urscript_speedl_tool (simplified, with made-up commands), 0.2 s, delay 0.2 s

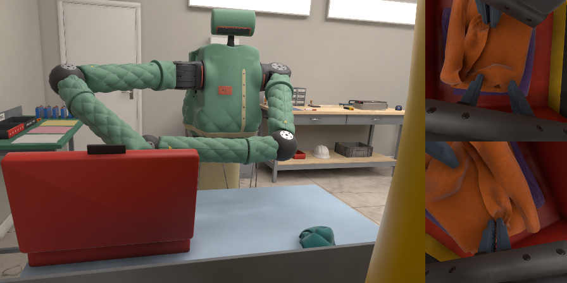R -165 476 841, -1 100 -6, 98 0 -17, 4. L -201 462 952, 1 95 -32, -100 0 -4, 46. Base. Camera 504, 1 22 97, 100 -4 0

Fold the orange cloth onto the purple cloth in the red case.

right: speedl(in_tool([-0.001, 0.003, -0.009, 0.00, 0.00, 0.00]), a=5)
right: rq_move(244)
left: speedl(in_tool([0.000, 0.000, 0.000, 0.00, 0.00, 0.00]), a=5)
left: rq_move(149)
set_base([0.000, 0.000, 0.00])
